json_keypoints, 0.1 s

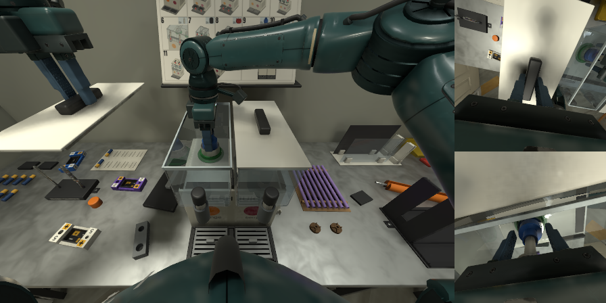R 466 50 267, 0 -1 -100, -100 0 0, 60. L 395 276 421, 0 -1 -100, 0 -100 1, 21. Base. Head 0 41. Camera 114 0 532, 75 0 -66, 0 -100 0
{"right": {"points": [465.7, 52.1, 387.5, 505.9, 50.5, 267.5, 425.9, 50.4, 267.4]}, "left": {"points": [394.4, 277.2, 541.0, 395.0, 255.5, 421.2, 394.9, 296.9, 420.8]}, "base": [0.0, 0.0, 0.000], "head": [-0.002, 0.721]}

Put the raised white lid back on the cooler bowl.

{"right": {"points": [465.7, 52.0, 391.5, 505.9, 50.5, 271.6, 425.9, 50.4, 271.4]}, "left": {"points": [394.3, 277.1, 541.6, 394.8, 266.1, 421.6, 394.8, 286.1, 421.5]}, "base": [0.0, -0.1, 0.000], "head": [0.000, 0.720]}
